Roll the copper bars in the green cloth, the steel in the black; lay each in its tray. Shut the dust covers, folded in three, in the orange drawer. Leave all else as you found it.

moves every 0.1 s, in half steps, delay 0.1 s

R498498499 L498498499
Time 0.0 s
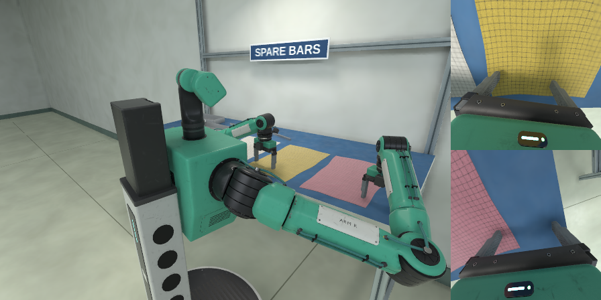C521 R629627439500600500557500418110e597610360 L540624530501600500556500417110e477608585

E509497
E533488
E565475
E598463
E622454
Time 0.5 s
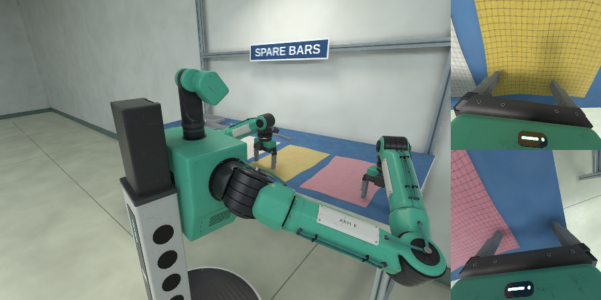C521 R629627439500600500557500418110e597610360 L540624530501600500556500417110e477608585

E633451
E628452
E610459
E579470
hold
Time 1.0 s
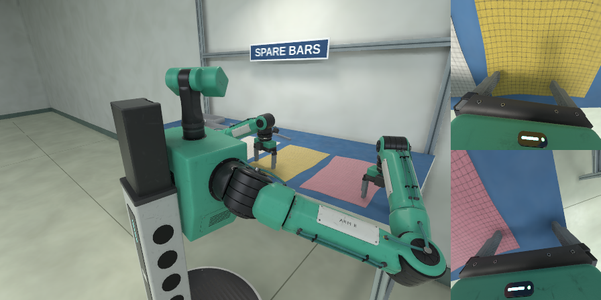C521 R629627439500600500557500418110e597610360 L540624530501600500556500417110e477608585

hold
hold
hold
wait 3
E497500
E483499
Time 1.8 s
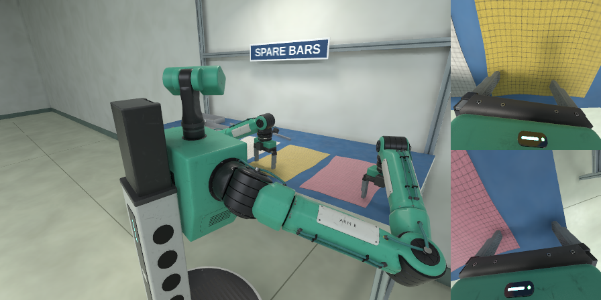C521 R629627439500600500557500418110e597610360 L540624530501600500556500417110e477608585

E460498
E431497
E403496
E378495
E358494
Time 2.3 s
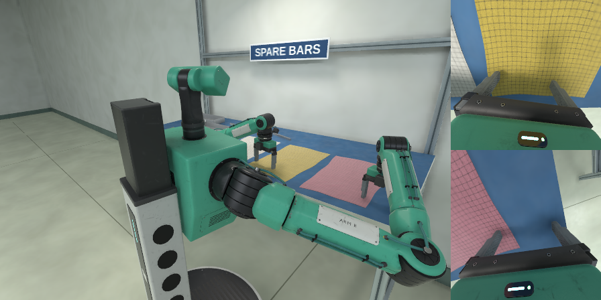C521 R629627439500600500557500418110e597610360 L540624530501600500556500417110e477608585

E344493
E335492
E333492
E338492
E349493
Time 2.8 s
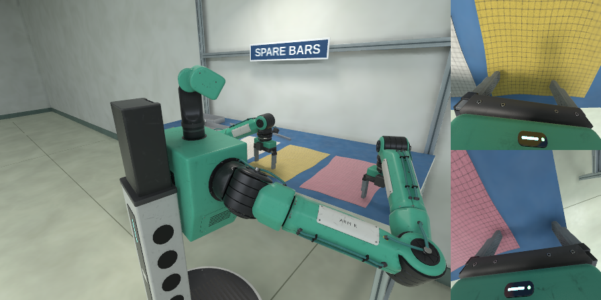C521 R629627439500600500557500418110e597610360 L540624530501600500556500417110e477608585

E366494
E388495
E414496
E444498
hold
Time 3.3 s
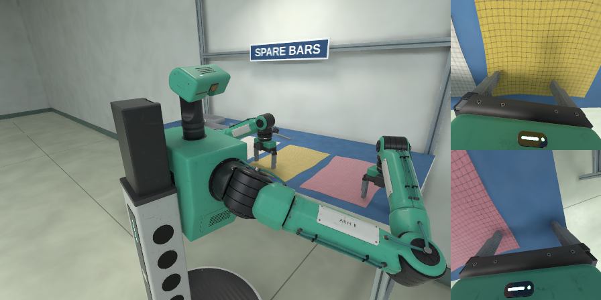C521 R629627439500600500557500418110e597610360 L540624530501600500556500417110e477608585

hold
hold
hold
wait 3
E505500
E521500
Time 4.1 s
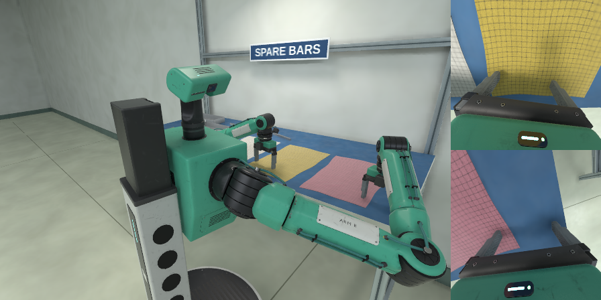C521 R629627439500600500557500418110e597610360 L540624530501600500556500417110e477608585

E545500
E573501
E599502
E623502
E643502
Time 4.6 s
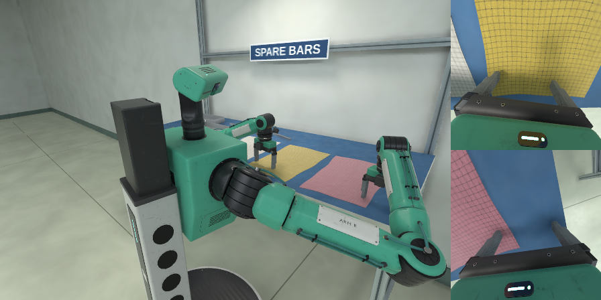C521 R629627439500600500557500418110e597610360 L540624530501600500556500417110e477608585

E658503
E666503
E669503
E665503
E655503
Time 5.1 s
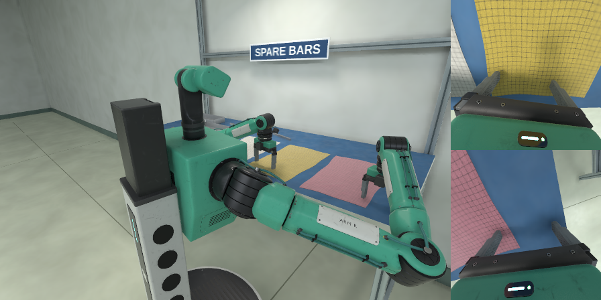C521 R629627439500600500557500418110e597610360 L540624530501600500556500417110e477608585

E640502
E619502
E595502
E566501
E538501
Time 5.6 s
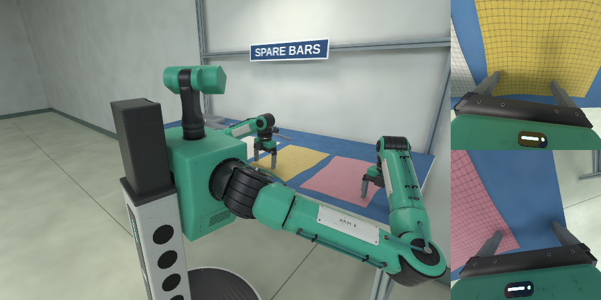C521 R629627439500600500557500418110e597610360 L540624530501600500556500417110e477608585

hold
hold
hold
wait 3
E497496
E482478
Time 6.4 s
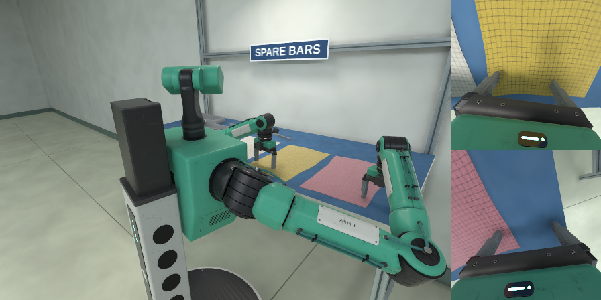C521 R629627439500600500557500418110e597610360 L540624530501600500556500417110e477608585

E458450
E437425
E430416
E441429
hold
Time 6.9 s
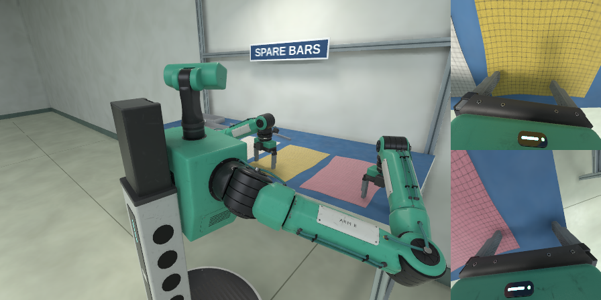C521 R629627439500600500557500418110e597610360 L540624530501600500556500417110e477608585

hold
hold
hold
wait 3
R498496501
R498488501e500492504 L498490501e500492500
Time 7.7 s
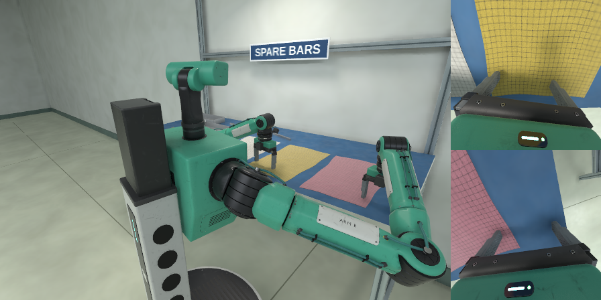C521 R629627439500600500557500418110e597610360 L540624530501600500556500417110e477608585

R497474499e501478502 L498476501e500478500
R497462499e501466502 L497462499e500466500
R497454499e501460506 L497454499e502460499
R498444501e503456508 L497446499e503452501
R498450501e503456505 L497450499e503456501
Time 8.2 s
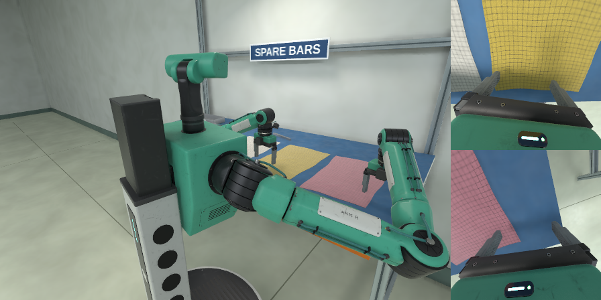C521 R629618439500600500557500418110e597600360 L540615530501600500556500417110e477598585

R497460499e501462502 L497460499e500464500
R497462499e499464503 L498464501e500466500
R497458499e500462504 L498460501e500462500
R497458499e500460504 L497458499e500460500
R498456501e500458504 L497456499e500458500
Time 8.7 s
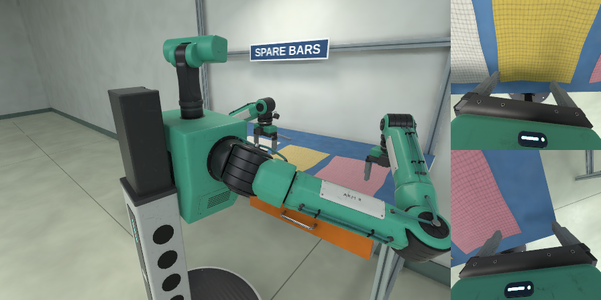C521 R629607439500600500557500418110e597589360 L540604530501600500556500417110e477587585

R498454501e502456503 L497456499e500458500
R497456499e502460503 L497458499e500460500
R497458499e500464504 L497460499e500462500
R497458499e500462504 L498460501e500462500
R497462499e501462502 L498462501e497464499
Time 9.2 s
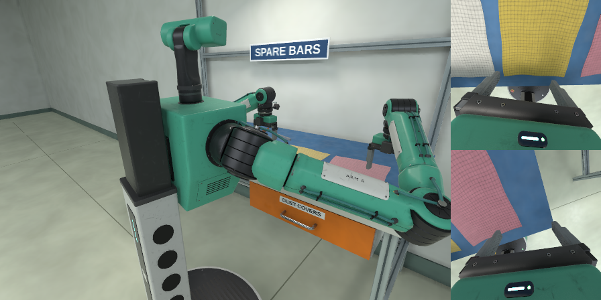C521 R629595439500600500557500418110e597578360 L540592530501600500556500417110e477576585

R497470499e498464501 L497470499e496466500
R498482501e498476501 L497482499e496478500
hold
hold
R497496499
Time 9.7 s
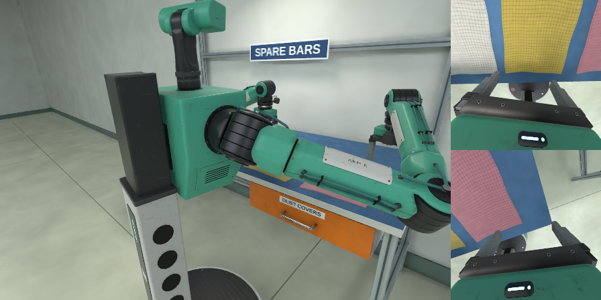C521 R629590439500600500557500418110e597572359 L540587530501600500556500417110e477571585

hold
hold
B500501500
B501506501
B502513503
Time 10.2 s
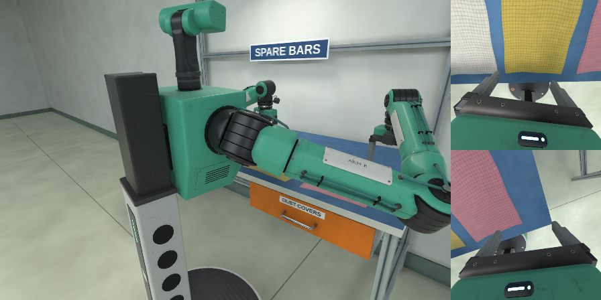C521 R629590439500600500557500418110e597572361 L540587530500600501556500417110e476571586

B503520504
B503526506
B504532507
B505539508
B506545510
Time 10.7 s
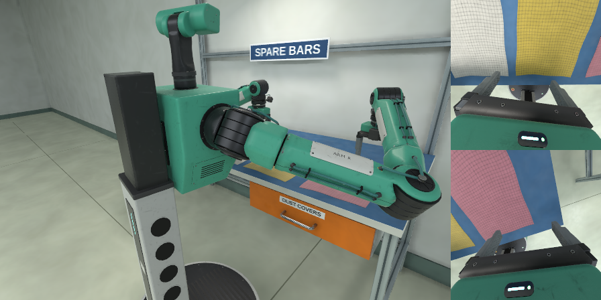C521 R623590455500600500558500419110e591572378 L532587544501600501558500419110e465571600

B506550511
B507554512
B507559513
B508562513
B508565514
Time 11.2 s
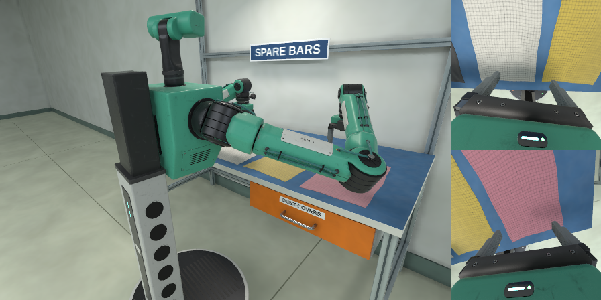C521 R608590489500600500562500422110e579572412 L513587574500600501562500421110e443571628

B508568515
B508570515
B509570515
B509570515
B509569515
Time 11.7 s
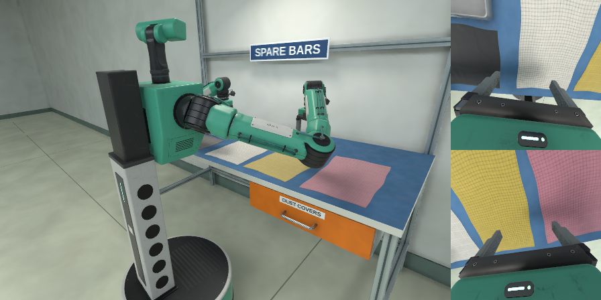C521 R586590532500600500566500425110e562572453 L487587611501600501566500425110e414571661

B508568515
B508566515
B508564514
B508561513
B507557512
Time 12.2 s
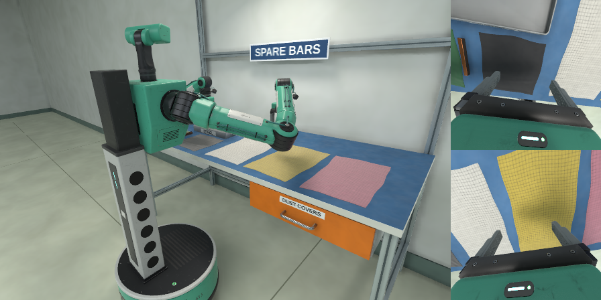C521 R563590572500600500570500429110e544572492 L460587646501600500570500429110e384571691

B506552511
B506547510
B506541509
B505536508
B503530507
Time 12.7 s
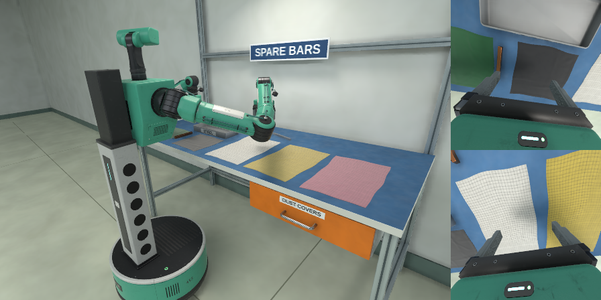C521 R545590600500600500573499432110e530572517 L439587670501600500573500432110e363571710

B503523505
B502516503
B501509502
R501500497
hold
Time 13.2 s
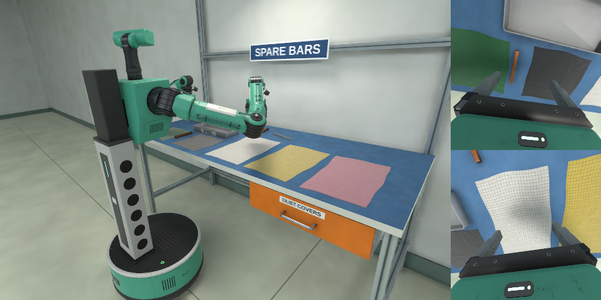C521 R539590610500600500574499433110e526572525 L431587678501600500574500433110e356571716

hold
hold
hold
E496505
E482526
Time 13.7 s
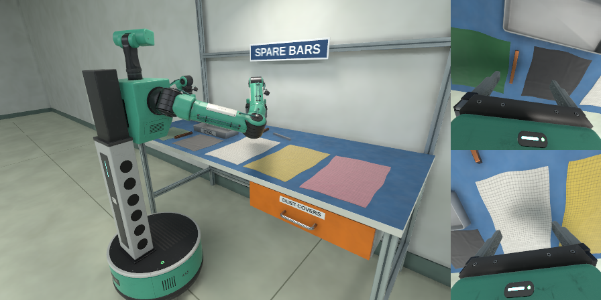C521 R539590610500600500574500433110e526572525 L431587678500600501574500433110e357571716

E461558
E440589
E427608
E427608
E440589
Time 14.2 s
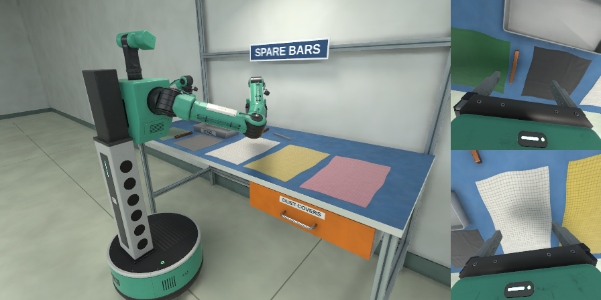C521 R539590610500600500574500433110e526572525 L431587678500600501574500433110e357571716

E462556
hold
hold
hold
hold
